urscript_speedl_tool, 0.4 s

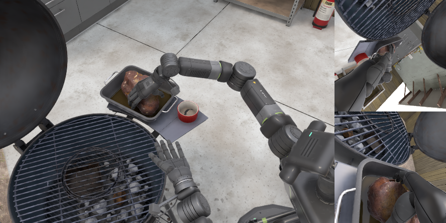R -84 933 841, -2 97 23, -92 7 -38, 96, tips 15 -23 117, 21 116 118, 4 117 119, -12 118 115, -28 113 96. L -11 728 503, -25 -62 75, 19 -79 -59, 28, tips 55 -104 74, 26 -141 101, 4 -154 102, -17 -145 98, -40 -121 88. Camera 971, 0 77 64, 100 0 0

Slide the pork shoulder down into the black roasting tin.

speedl(in_tool([0.002, -0.002, -0.005, 0.00, 0.00, 0.00]), a=5) # right
rq_move(0) # right
set_thumb([0.000, 0.000, 0.000]) # right
set_index([0.000, 0.000, 0.000]) # right
set_middle([0.000, 0.000, 0.000]) # right
set_ring([0.000, 0.000, 0.000]) # right
set_little([0.000, 0.000, 0.000]) # right
speedl(in_tool([0.000, 0.000, 0.000, 0.00, 0.00, 0.00]), a=5) # left
rq_move(179) # left
set_thumb([0.000, 0.000, 0.000]) # left
set_index([0.000, 0.000, 0.000]) # left
set_middle([0.000, 0.000, 0.000]) # left
set_ring([0.000, 0.000, 0.000]) # left
set_little([0.000, 0.000, 0.000]) # left
